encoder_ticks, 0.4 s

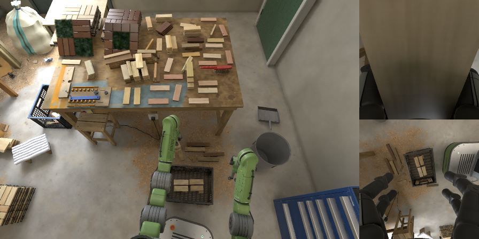R joints -6 6 70 40 111 159 -63, 559 -148 932, 0 0 -100, -100 0 0, 90, tips 18 -53 147, 18 53 147, -18 53 147, -18 -53 147. L joints 7 43 19 47 125 141 64, 659 263 899, 0 0 -100, -58 81 0, 43, tips 19 29 145, 18 -31 146, -18 -31 146, -18 29 146. Torso joints 667. Base. Camera 231 120 2091, 44 10 -89, 25 -97 2
1982,2118,2849,2504,3310,3852,1327,90,18,-53,147,18,53,147,-18,53,147,-18,-53,147,2122,2537,2268,2588,3471,3657,2776,43,19,29,145,18,-31,146,-18,-31,146,-18,29,146,667,0,0,2048

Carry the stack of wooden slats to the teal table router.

1982,2117,2849,2505,3310,3852,1327,90,18,-53,147,18,53,147,-18,53,147,-18,-53,147,2122,2536,2271,2588,3468,3661,2774,29,19,1,133,17,7,132,-19,8,130,-19,-6,132,667,-10,26,2045
